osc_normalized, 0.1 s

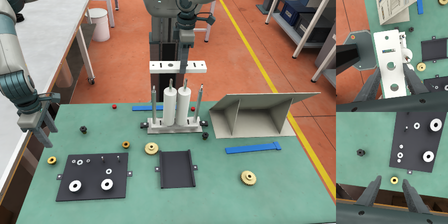R 612 -496 923, -1 1 -100, 100 0 -1, 58. L 392 12 1085, 1 -1 -100, 100 0 1, 58. Base. Camera 1111 -111 1602, -67 7 -74, 7 100 4

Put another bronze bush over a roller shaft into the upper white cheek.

[0.016, -0.046, -0.117, 0.000, 0.000, 0.000, 0.10, 0.000, 0.000, 0.000, 0.000, 0.000, 0.000, 0.26, 0.000, 0.000, 0.000]
